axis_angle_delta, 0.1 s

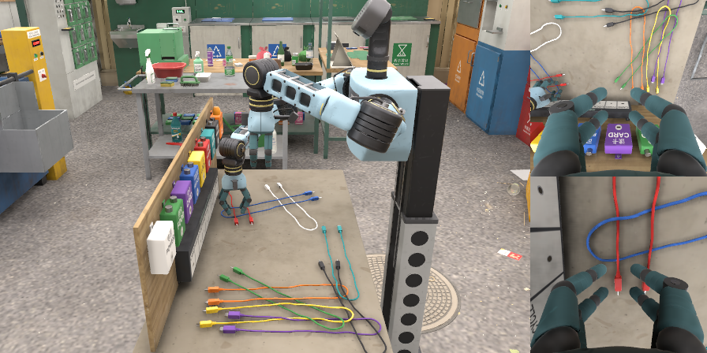R 503 7 895, -1 2 -100, -98 -18 0, 31, tips 19 -23 131, 19 23 131, -19 23 131, -19 -23 131. L 396 332 1207, 2 0 -100, 0 100 0, 30, tips 19 23 131, 19 -23 131, -19 -23 131, -19 23 131. Base. Camera 346 1466 1657, 3 -91 -40, -100 -3 -1

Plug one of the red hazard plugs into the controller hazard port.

right position: 0.0 0.1 -1.0; gripper: 2.3; thumb: 0.0 0.6 0.0; index: 0.0 -0.5 0.0; middle: 0.0 -0.5 0.0; ring: 0.0 0.5 0.0
left position: 0.0 0.0 0.0; gripper: 3.0; thumb: 0.0 0.0 0.0; index: 0.0 0.0 0.0; middle: 0.0 0.0 0.0; ring: 0.0 0.0 0.0
base: 0.0 0.0 0.0
